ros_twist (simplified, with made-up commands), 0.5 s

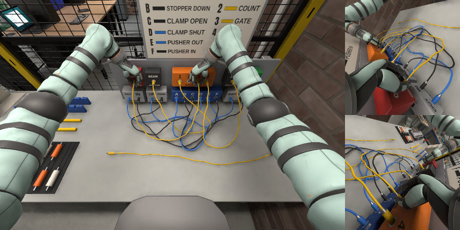R 619 -121 177, 13 -14 -98, -7 99 -15, 8, tips 16 30 104, 22 50 106, 5 51 106. L 619 181 176, 12 15 -98, 6 99 16, 7, tips 15 -31 104, 21 -50 105, 6 -51 106. Base. Head 0 45. Camera 131 0 553, 62 0 -78, 0 -100 0

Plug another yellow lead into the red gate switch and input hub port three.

right_twist: {linear: {x: -0.054, y: -0.017, z: 0.058}, angular: {x: 0.02, y: 0.01, z: -0.15}}
right_gripper: {position: 0.020}
right_thumb: {thumb_x: -0.002, thumb_y: -0.014, thumb_z: 0.003}
right_index: {index_x: -0.001, index_y: 0.016, index_z: 0.000}
right_middle: {middle_x: 0.000, middle_y: 0.014, middle_z: 0.001}
left_twist: {linear: {x: -0.053, y: 0.013, z: 0.059}, angular: {x: -0.02, y: -0.01, z: 0.19}}
left_gripper: {position: 0.023}
left_thumb: {thumb_x: -0.002, thumb_y: 0.022, thumb_z: 0.003}
left_index: {index_x: 0.001, index_y: -0.014, index_z: 0.001}
left_middle: {middle_x: 0.001, middle_y: -0.013, middle_z: 0.001}
cmd_vel: {linear: {x: 0.001, y: 0.000}, angular: {z: 0.000}}
head: {pan: 0.00, tilt: 0.00}
